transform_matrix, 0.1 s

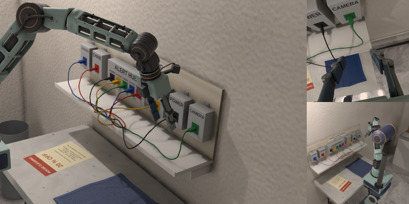R 495 -412 181, 37 1 -93, 0 -100 -1, 70. Base. Camera -378 -1409 835, 58 70 -41, 79 -61 7
matrix: 0.931 -0.002 0.366 0.495 -0.007 -1.000 0.013 -0.412 0.366 -0.014 -0.931 0.181; gripper: 0.070
base: 0.000 0.000 0.000

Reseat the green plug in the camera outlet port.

matrix: 0.934 0.000 0.358 0.455 -0.006 -1.000 0.016 -0.411 0.358 -0.017 -0.934 0.186
